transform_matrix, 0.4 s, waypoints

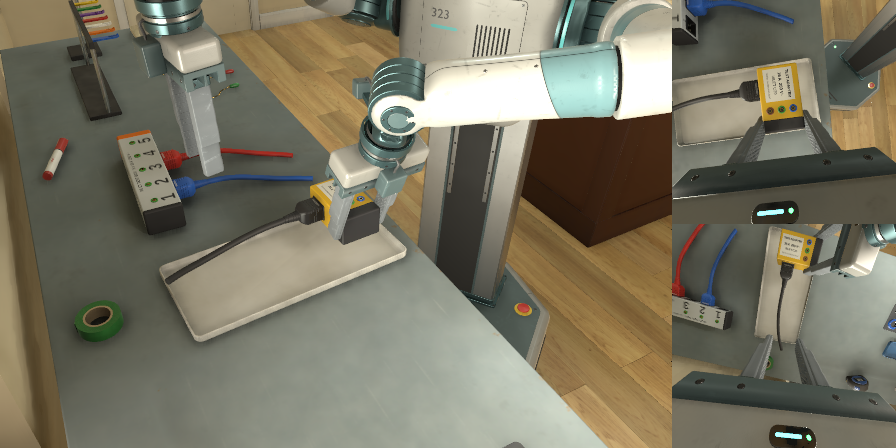R 696 -174 250, -4 3 -100, 49 87 0, 43. L 544 -31 86, -19 -29 -94, -84 54 0, 65. Camera 1195 264 648, -70 -35 -62, -45 89 -1
right matrix: -0.868 0.494 -0.039 0.696 0.494 0.869 0.026 -0.174 0.047 0.004 -0.999 0.250; gripper: 0.043
left matrix: -0.512 -0.839 -0.186 0.544 -0.788 0.544 -0.287 -0.031 0.342 -0.001 -0.940 0.086; gripper: 0.065

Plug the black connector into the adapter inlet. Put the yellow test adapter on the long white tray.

right matrix: -0.868 0.495 -0.039 0.697 0.494 0.869 0.020 -0.180 0.044 -0.002 -0.999 0.251
left matrix: -0.512 -0.837 -0.192 0.530 -0.783 0.547 -0.295 -0.039 0.352 0.000 -0.936 0.050; gripper: 0.055
